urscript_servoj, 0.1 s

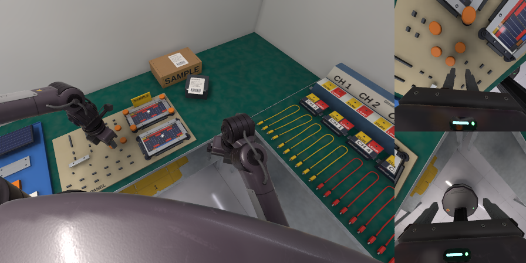R joints 0 0 -32 114 0 -114 32, 373 -33 142, 0 0 -100, 0 -100 0, 110. L joints 77 81 -109 99 -59 -7 -88, 372 443 72, 1 0 -100, -25 -97 0, 24. Torso joints 825. Camera 121 18 721, 51 11 -85, 21 -98 0
servoj([-0.0051, 0.0018, -0.5630, 1.9905, -0.0029, -1.9848, 0.5652]) # right
rq_move(0) # right
servoj([1.3519, 1.4058, -1.9021, 1.7250, -1.0256, -0.1180, -1.5342]) # left
rq_move(200) # left
set_torso([0.825])

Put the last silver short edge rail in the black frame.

servoj([-0.0048, 0.0018, -0.5620, 1.9900, -0.0029, -1.9844, 0.5646]) # right
servoj([1.3345, 1.5415, -1.9102, 1.6981, -0.9927, -0.0750, -1.9099]) # left
